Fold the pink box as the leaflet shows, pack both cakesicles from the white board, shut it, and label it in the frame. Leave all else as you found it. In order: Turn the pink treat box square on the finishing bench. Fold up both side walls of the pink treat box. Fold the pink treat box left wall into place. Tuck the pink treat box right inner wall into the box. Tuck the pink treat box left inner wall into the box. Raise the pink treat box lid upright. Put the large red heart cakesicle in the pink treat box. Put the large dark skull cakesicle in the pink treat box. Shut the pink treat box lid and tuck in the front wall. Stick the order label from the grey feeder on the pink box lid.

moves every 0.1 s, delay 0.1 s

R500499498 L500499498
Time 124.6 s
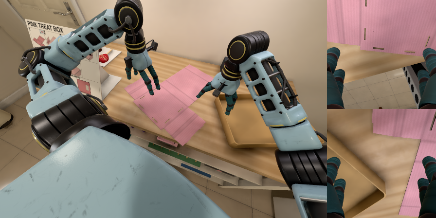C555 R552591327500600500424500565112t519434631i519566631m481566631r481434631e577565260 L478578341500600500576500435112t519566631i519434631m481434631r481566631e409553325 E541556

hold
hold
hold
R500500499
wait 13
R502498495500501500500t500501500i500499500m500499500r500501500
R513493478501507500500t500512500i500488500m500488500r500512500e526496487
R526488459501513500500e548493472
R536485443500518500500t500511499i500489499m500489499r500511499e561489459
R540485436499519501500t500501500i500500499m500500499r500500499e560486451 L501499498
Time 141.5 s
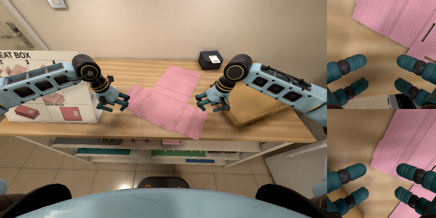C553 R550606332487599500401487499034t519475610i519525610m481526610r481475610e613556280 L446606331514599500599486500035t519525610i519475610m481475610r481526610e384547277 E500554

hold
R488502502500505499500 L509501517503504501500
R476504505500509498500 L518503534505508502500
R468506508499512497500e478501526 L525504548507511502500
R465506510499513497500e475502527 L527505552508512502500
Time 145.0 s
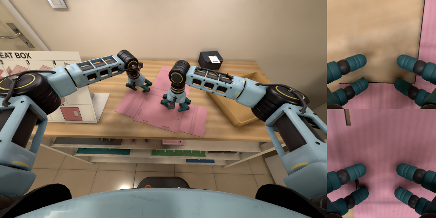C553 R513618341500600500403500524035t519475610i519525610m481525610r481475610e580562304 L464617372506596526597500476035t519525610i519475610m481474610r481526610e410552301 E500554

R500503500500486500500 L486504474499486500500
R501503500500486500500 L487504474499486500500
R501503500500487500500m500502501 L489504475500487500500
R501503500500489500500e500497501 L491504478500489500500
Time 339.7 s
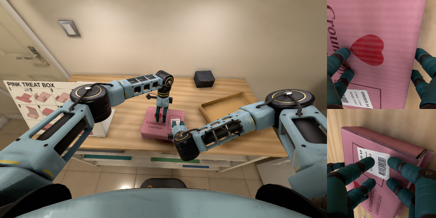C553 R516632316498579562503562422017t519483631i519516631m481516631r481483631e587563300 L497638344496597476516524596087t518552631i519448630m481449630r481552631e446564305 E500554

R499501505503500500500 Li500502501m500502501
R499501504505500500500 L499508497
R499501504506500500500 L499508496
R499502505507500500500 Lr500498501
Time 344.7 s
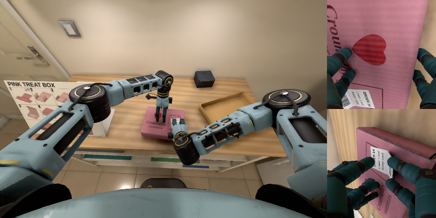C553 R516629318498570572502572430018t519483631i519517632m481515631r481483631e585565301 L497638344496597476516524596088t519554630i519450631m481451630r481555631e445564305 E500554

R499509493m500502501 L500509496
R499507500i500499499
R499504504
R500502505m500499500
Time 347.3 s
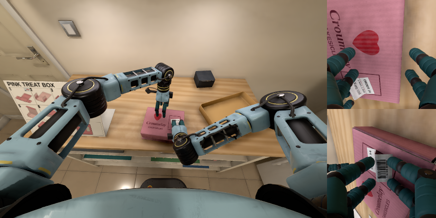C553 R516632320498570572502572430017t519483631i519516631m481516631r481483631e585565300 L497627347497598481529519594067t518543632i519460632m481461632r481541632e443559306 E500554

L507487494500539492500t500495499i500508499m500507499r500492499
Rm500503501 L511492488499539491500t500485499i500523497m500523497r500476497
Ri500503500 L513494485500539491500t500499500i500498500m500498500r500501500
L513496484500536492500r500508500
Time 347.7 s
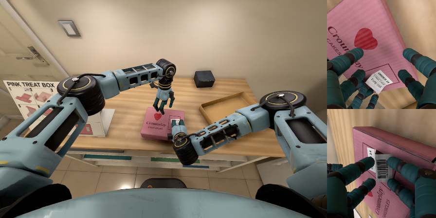C553 R516632320498570572502572431017t519483631i519516631m481516631r481483631e585566300 L501624344499598482569514571048t518535631i519471630m481471630r481530631e442557307 E500554

L508498489500524495500
Ri500503501m500503502 Li500494500m500494500
Lr500502500
hold
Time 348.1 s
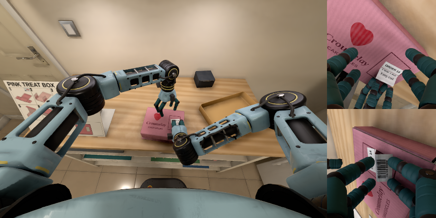C553 R516632320498570572502572431017t519483631i519517631m481516631r481483631e585566300 L503623342499598482583511555066t518541631i519459631m481459631r481541631e442558307 E500554

hold
R499500499m500504501
hold
hold
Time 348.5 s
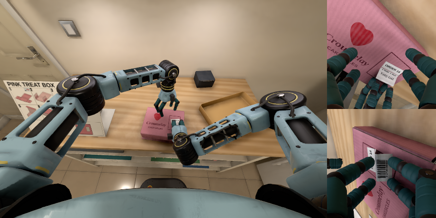C553 R516631319498570572502572431018t519483631i519517631m481516632r481483631e585565300 L503623342499598482583511555067t518541631i519459631m481459631r481542631e442558307 E500554

Rm500504500
hold
L501499497500505499500
R500502500 L504499493501512497500
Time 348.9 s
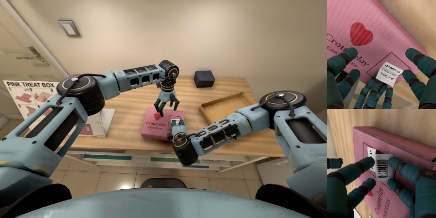C553 R516631319498569572502572431018t519483631i519517631m481517631r481483631e585566300 L503623342499598482583511554067t518541631i519459631m481459631r481542631e442558307 E500554

L509499489501522495500
L512499486501530493500
L515501487500533493500
L517502489500531494500
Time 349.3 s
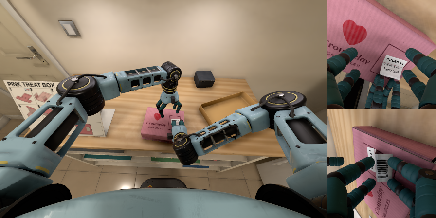C553 R516632320498570572502572431017t519483631i519516631m481517631r481483631e585566301 L507623338501599483596504526067t518541631i519458631m481459631r481542631e443558307 E500554

L519504492500523495500
L520506496500513497500
L517508496
L510510495501501500500
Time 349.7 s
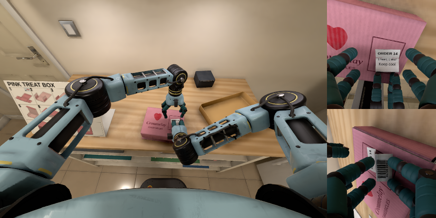C553 R516632320498570572502572430017t519483631i519516631m481517631r481483631e585566301 L514625336501598482600500506067t518541631i519458631m481459631r481542631e449559306 E500554

Rm500504502 L504511493502500500500
Ri500504501 L501512492
L500513491502500500500
L500513488503500500500
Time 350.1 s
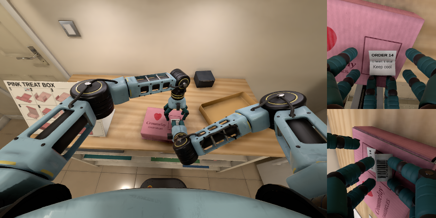C553 R516632320497570572502572430017t519483631i519516631m481516631r481483631e585566301 L515629334501599484600500506067t518541631i519458631m481459631r481542631e449561306 E500554

L500511487
L500507488
L500504492
hold
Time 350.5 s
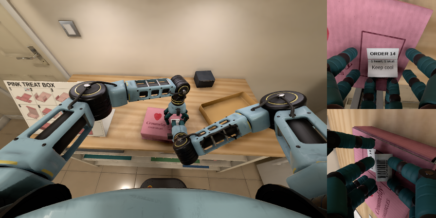C553 R516632320497570572502572430017t519483631i519516631m481516631r481483631e585566301 L515632330501599486600500506067t518541631i519458631m481459631r481542631e447562306 E500554

hold
L499500499
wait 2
Rm500505501
Lt500496500i500504500m500504500r500495500
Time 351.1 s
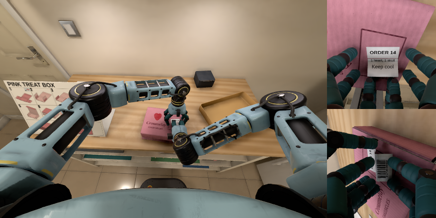C553 R516632320497570572502572430017t519483631i519516631m481516631r481483631e585566301 L515632330501599486600500506067t518541631i519458631m481459631r481542631e447562306 E500554

L500501499i500505500m500505500
Li500503500m500503500r500497500
Ri500505501 L501502499t500496500i500505500m500506500r500495500
L501502499t500499500i500501500m500501500r500499500
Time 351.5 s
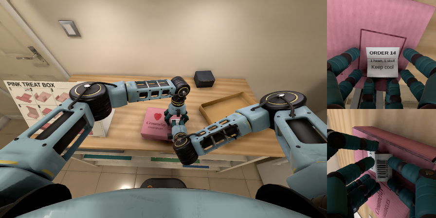C553 R516632320498570572502572430017t519483631i519517631m481517631r481483631e585566301 L515633330501599486600500506058t518537631i519463631m481463631r481537631e447563306 E500554

L500502499t500495500i500505500m500505500r500495500
Ri500505502 Lt500495500i500505500m500505500r500495500
Lt500495500r500495500
Li500505500m500504500r500496500
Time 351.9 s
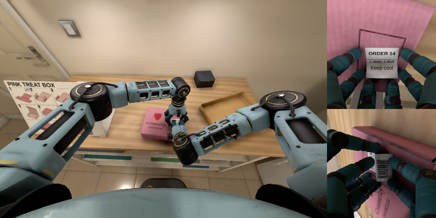C553 R516632320498570572502572431017t519483631i519517631m481517631r481483631e585566301 L515633330501599486600500506050t518532631i519466631m481468631r481533631e447563306 E500554

Lt500497500i500506499m500505499r500494499
Lt500493499i500512498m500511498r500487498
Lt500490498i500515497m500516496r500482496
Lt500501500i500498501m500501500r500498500
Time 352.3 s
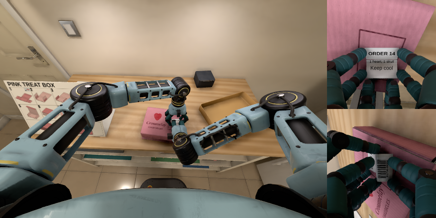C553 R516632320498570572502572430017t519483631i519517631m481517631r481483631e585566301 L515633330501599486600500506033t518525630i519476630m481470631r481531631e447563306 E500554

Lt500505501
Lm500500501
Lr500497500
R500500499 Li500496500
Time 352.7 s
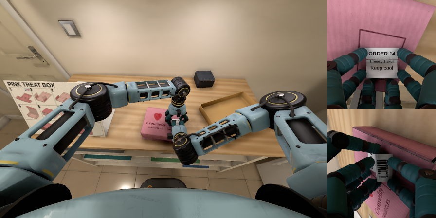C553 R516632320498570572502572431017t519483631i519517631m481517631r481483631e585566301 L515633330501599486600500506041t518529631i519472631m481469631r481532631e447563306 E500554

Lt500502501r500496500
Li500496500r500495499
L499500499m500502499
Li500500501r500494499
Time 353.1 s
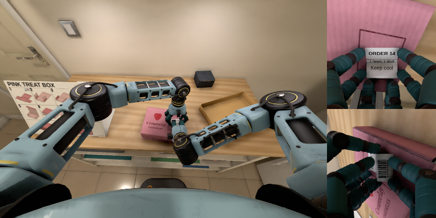C553 R516631320498569572502572431018t519483631i519517631m481517631r481483631e585565300 L515633330501599486600500506045t518530631i519469631m481469631r481532631e447563305 E500554

Li500501500m500503499
Ri500504501 L500501499r500494499
Lt500502500
L500502499r500493499
Lm500503500
Lr500493499
Rm500503501 Lt501503500
Ri500504500 Lr500492499
Lm500504500
hold
Ri500503501 Li500501501
Lr500492499
Lt500501500m500505499
Rm500503501 L499501499499499500500t499507500i500496500m500500499r500497499
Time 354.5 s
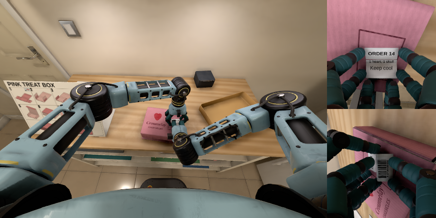C553 R516631320498569572502572431018t519483631i519517631m481517631r481483631e585565301 L516633330501599487600500506046t519532631i519469631m481469631r481531631e447563306 E500554

R499501500 Li500495500m500499499r500498499
Ri500502501 Lt499506500i500494500m500498499r500499499
R500502500m500502501 L499501499500500500500i500494500r500500499
Li500494500m500498500r500501500
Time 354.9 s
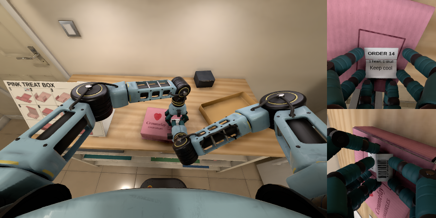C553 R516631320498570572502572430018t519483631i519517631m481517631r481483631e585566301 L516633330501599486600500507055t518538631i519467631m481467631r481531631e447563306 E500554

R500502501 L499502498
Lt500500501r500501500
L500502497t500501500r500502500
L500502496t500497500i500505500m500505500r500497500
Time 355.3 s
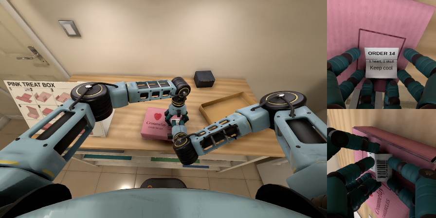C553 R516632320498570572502572430017t519483631i519516631m481516631r481483631e585566301 L516633330501599486600500507059t518538631i519463631m481465631r481533631e447563306 E500554

R500501502 Lt500493499i500512499m500510499r500491499
Rm500504501 Lt500490499i500516498m500513498r500488498
Lt500493500i500511499m500510499
Lt500491499i500512498m500513498r500487498
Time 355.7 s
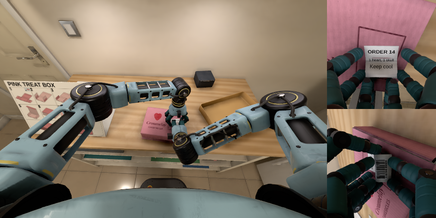C553 R516632320498570572502572430017t519483631i519516631m481516631r481483631e585565301 L516633329501599486600500506043t518532630i519472630m481471630r481526630e447563306 E500554

Lt500488498i500514496m500519495r500484496
Li500512497
Lt500502502i500494502m500498501r500507502
Rt501501500i500504501 L500501499t500504502m500497501r500510502
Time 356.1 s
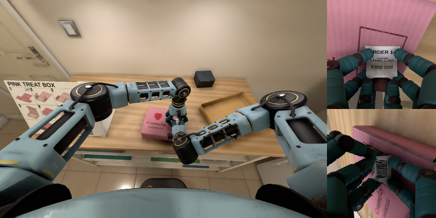C553 R516632320498570572503572430017t518483631i519517631m481517631r481483631e585565301 L516634329501599486600500506025t518524629i519484628m481474630r481521629e447563306 E500554

Lt500505502m500497501r500510502
Lt500505502i500492502m500497501
Rr500501499 Lt500505502r500501500
Rm500504501 Lt500506502r500498500
